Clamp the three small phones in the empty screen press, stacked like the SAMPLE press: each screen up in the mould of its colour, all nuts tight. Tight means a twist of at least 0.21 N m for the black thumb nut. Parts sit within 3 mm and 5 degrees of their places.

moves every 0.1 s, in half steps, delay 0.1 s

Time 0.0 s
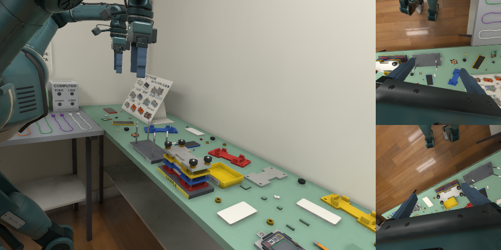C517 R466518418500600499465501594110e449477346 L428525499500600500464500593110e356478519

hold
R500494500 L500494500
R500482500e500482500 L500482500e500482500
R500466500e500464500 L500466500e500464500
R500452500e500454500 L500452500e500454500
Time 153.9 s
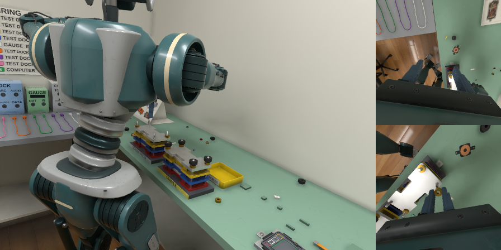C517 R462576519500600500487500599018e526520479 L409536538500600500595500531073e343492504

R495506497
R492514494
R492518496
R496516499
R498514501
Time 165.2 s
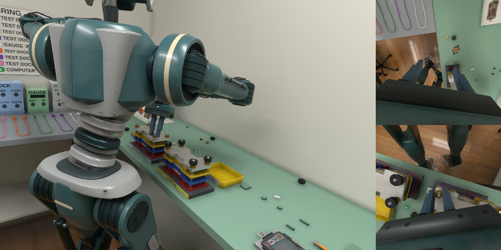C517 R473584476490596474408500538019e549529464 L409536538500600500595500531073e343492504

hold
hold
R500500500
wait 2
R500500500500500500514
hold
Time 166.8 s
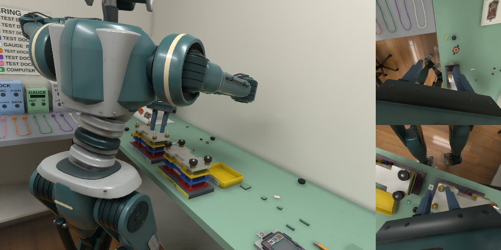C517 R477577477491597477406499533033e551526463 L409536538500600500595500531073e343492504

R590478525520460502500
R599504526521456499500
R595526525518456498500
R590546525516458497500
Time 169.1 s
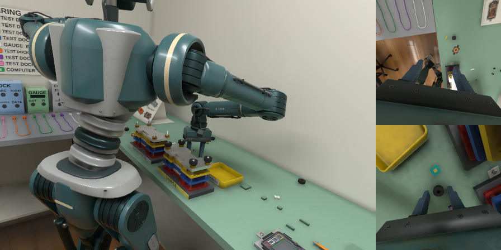C517 R517608487500600500404500472044e569532437 L409536538500600500595500531073e343492504

R500506500
hold
R500500500500498500460
R500500500500498500460
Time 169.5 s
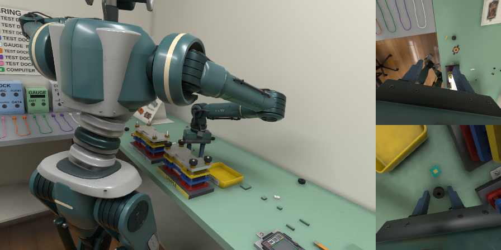C517 R517610487500600500404500472044e568533437 L409536538500600500595500531073e343492504

R500500500500500500460
hold
hold
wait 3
R498480501
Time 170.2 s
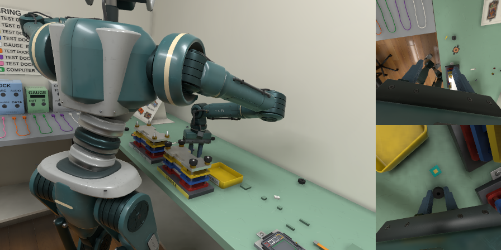C517 R517610487500600500404500471027e568533437 L409536538500600500595500531073e343492504

R496456501
R491432503
R481418506498496501500
R466410511499494498500
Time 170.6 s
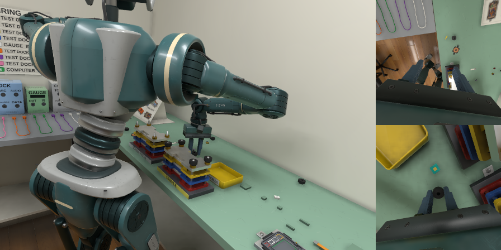C517 R516602488500600500404500471027e569530437 L409536538500600500595500531073e343492504

R451416517499492498500
R434426522500490500500
R424438525498488501500
R414446527498488501500
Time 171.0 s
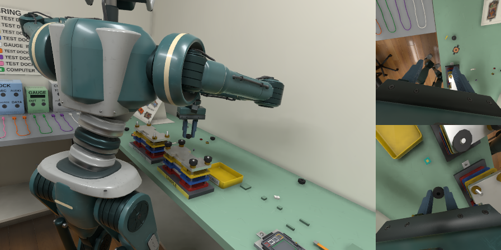C517 R506584491500600500406500466027e566523446 L409536538500600500595500531073e343492504

R412454527500486500500
R407462531500486500500e436478572
R405472532500486500500
R403484532500486500500
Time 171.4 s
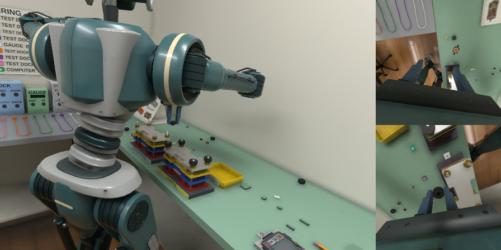C517 R487574497500600500410500457027e553519462 L409536538500600500595500531073e343492504

R403494532501484502500
R403504532503484501500
R401510533503484501500
R409512531500486500500
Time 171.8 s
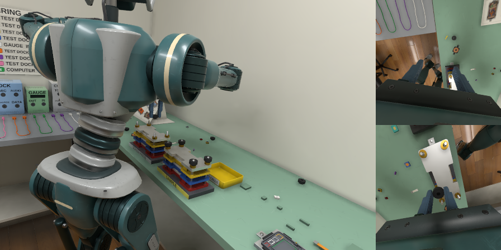C517 R467572504500600499415500447027e536518475 L409536538500600500595500531073e343492504

R420512527500488500500
R443514519503492501500
R466512511503494501500
R487508504
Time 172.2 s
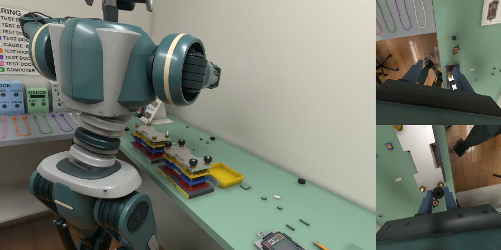C517 R450574510501600500420500440027e519519481 L409536538500600500595500531073e343492504

hold
hold
hold
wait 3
R503508495
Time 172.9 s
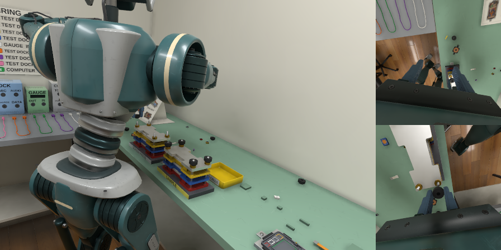C517 R448575511500600500421500439027e517519481 L409536538500600500595500531073e343492504

R505514490
R506516492
R503514495
R501516497
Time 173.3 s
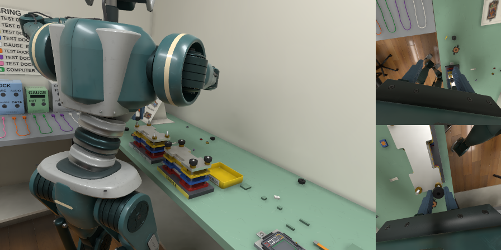C517 R449578509500600500421500439027e519521481 L409536538500600500595500531073e343492504

R500516500
R501518502
R500518500
R500512500
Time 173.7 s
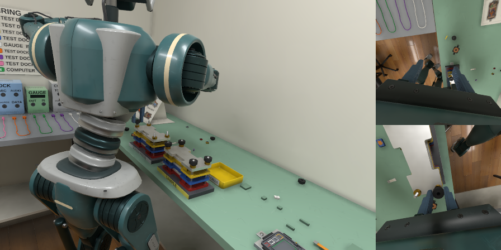C517 R449582509500600500421500439027e519523481 L409536538500600500595500531073e343492504

hold
hold
R500504500500546500500
R500506500500592500500
R500506500500614500500
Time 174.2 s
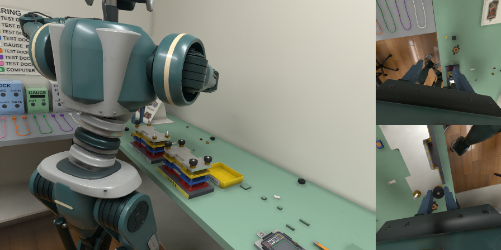C517 R449582509500600500415500448027e519523481 L409536538500600500595500531073e343492504

R500506500500614500500
R500506500498614501500e499522496
R500506500498614501500
R500506500500614500500
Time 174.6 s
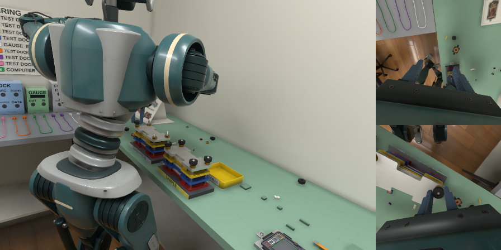C517 R449582509500600500404500527027e518526480 L409536538500600500595500531073e343492504

R500506500500616500500
R500506500500614500500
R502506499498614501500e498526494
R502506499498616501500
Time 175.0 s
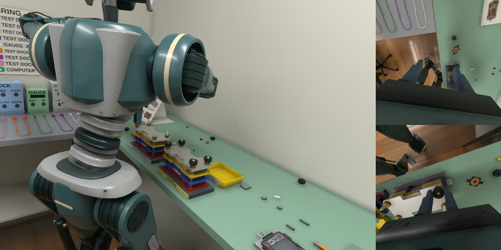C517 R449582509500600500455500589027e518529480 L409536538500600500595500531073e343492504

R502506499500616500500
R502506499500616500500
R502506499500616500500
R502506499500614500500e493528492
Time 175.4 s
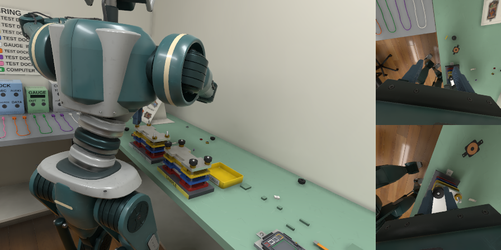C517 R449582509500600500536500593027e518533479 L409536538500600500595500531073e343492504

R502506499498616501500
R502504499498616501500
R500504500498614501500e497508499
R500504500498616501500
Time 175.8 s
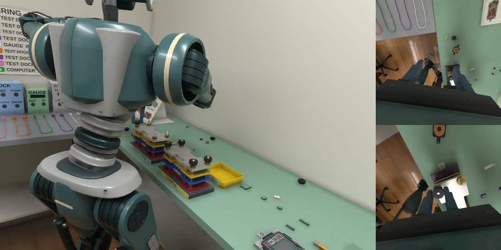C517 R449582509500600500593500537027e516538477 L409536538500600500595500531073e343492504

R499504498498616501500e499508496
R499504498500616500500e502498499
R499504498500616500500
R499504498498614501500e503496501
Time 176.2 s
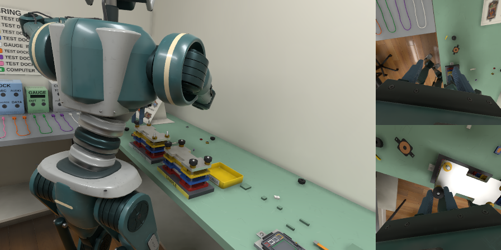C517 R449582509500600500590500456027e516538477 L409536538500600500595500531073e343492504

R500504500498614501500
R500504500498614501500
R500504500500608500500
R500504500500570500500
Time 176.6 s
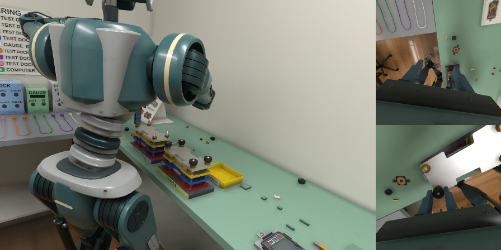C517 R449582509500600500529500404027e516539477 L409536538500600500595500531073e343492504

hold
R500504500500506500500
hold
hold
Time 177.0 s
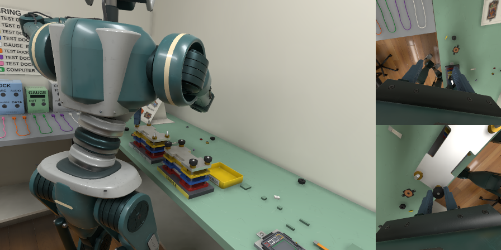C517 R449582509500600500498500400027e515541476 L409536538500600500595500531073e343492504

R500504500500500500510
R500504500500500500509
R500504500
hold
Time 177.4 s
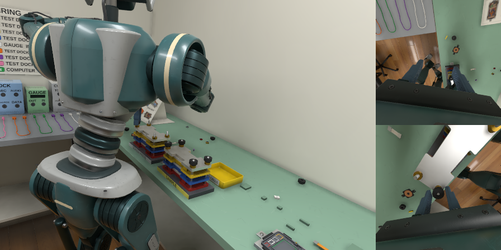C517 R449583509501600500498500400036e515541476 L409536538500600500595500531073e343492504

R500500500500492500500
R500500500500454500500
R500500500500414500500
R500500500500392500500
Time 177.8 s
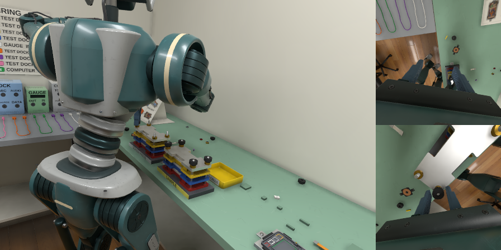C517 R449583509500600500512500401036e515540476 L409536538500600500595500531073e343492504

R500498500500388500500
R500500500500388500500
R500500500500388500500
R500500500500388500500
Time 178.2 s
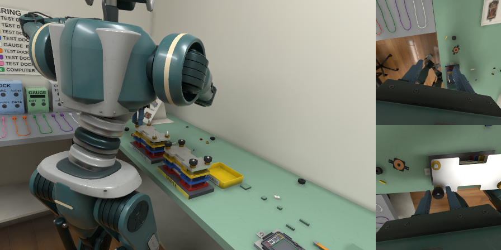C517 R449583509500600500585500447036e517534478 L409536538500600500595500531073e343492504

R500500500500386500500
R500500500500388500500
R500500500500386500500
R500500500500388500500
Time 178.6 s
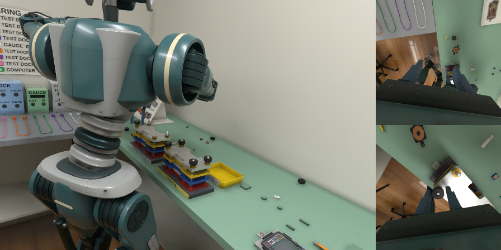C517 R449583509500600500599500517036e518530479 L409536538500600500595500531073e343492504

R500500500500388500500
R500500500500388500500
R500500500500386500500
R500500500500388500500
